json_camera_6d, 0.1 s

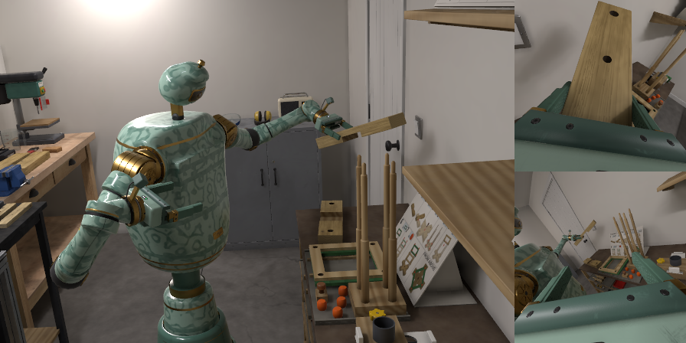R -180 61 1277, 74 -18 65, 66 40 -64, 110. L 355 -150 2122, 65 51 -57, -74 26 -62, 95. Base. Camera 911, -7 -95 -30
{"right": {"position": [-0.180, 0.061, 1.277], "rotation": [0.142, -0.900, -0.412, 0.662, 0.396, -0.636], "gripper": 0.110}, "left": {"position": [0.355, -0.150, 2.122], "rotation": [0.168, -0.822, -0.545, -0.745, 0.256, -0.616], "gripper": 0.095}, "base": [0.000, 0.000, 0.000]}

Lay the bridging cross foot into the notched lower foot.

{"right": {"position": [-0.180, 0.060, 1.277], "rotation": [0.141, -0.900, -0.412, 0.662, 0.395, -0.637], "gripper": 0.110}, "left": {"position": [0.354, -0.152, 2.122], "rotation": [0.157, -0.830, -0.535, -0.744, 0.256, -0.617], "gripper": 0.085}, "base": [0.023, -0.028, 0.038]}
